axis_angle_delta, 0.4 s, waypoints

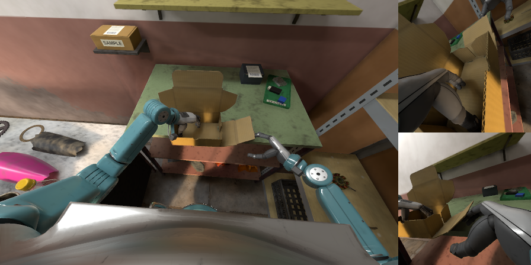R 407 -194 841, 15 85 -50, 98 -7 18, 58, tips 15 10 124, 21 83 125, 4 84 125. L 486 74 816, 2 0 -100, -67 74 -1, 88, tips 16 5 124, 21 -97 126, 4 -97 124. Base. Head 4 57. Camera 139 4 1340, 54 4 -84, 7 -100 0

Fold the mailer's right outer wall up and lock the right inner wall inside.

right position: 1.9 0.8 2.7; rotation: -0.45 -0.51 0.74 17.6; gripper: 5.9; thumb: 0.0 0.0 0.0; index: 0.0 0.0 0.0; middle: 0.0 0.1 0.0
left position: -0.3 0.3 -1.5; rotation: -0.54 0.64 -0.55 0.4; gripper: 8.7; thumb: -0.1 -0.1 0.0; index: 0.0 0.0 0.0; middle: 0.0 -0.1 0.1
base: 0.0 0.0 0.0
